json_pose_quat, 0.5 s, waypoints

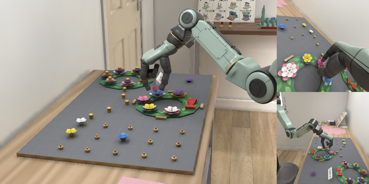R 655 -333 87, 3 1 -100, 99 15 3, 16, tips 19 30 149, 21 78 150, 8 53 87, -13 48 78. Camera 461 947 550, 18 -92 -35, -98 -18 -3
{"arm": {"position": [0.655, -0.333, 0.087], "rotation": [0.008, 0.652, 0.758, 0.014], "gripper": 0.016, "thumb": [0.019, 0.030, 0.149], "index": [0.021, 0.078, 0.150], "middle": [0.008, 0.053, 0.087], "ring": [-0.013, 0.048, 0.078]}}

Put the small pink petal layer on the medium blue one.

{"arm": {"position": [0.659, -0.406, 0.069], "rotation": [0.011, 0.670, 0.742, 0.014], "gripper": 0.012, "thumb": [0.019, 0.033, 0.148], "index": [0.021, 0.076, 0.150], "middle": [0.008, 0.052, 0.087], "ring": [-0.014, 0.048, 0.078]}}
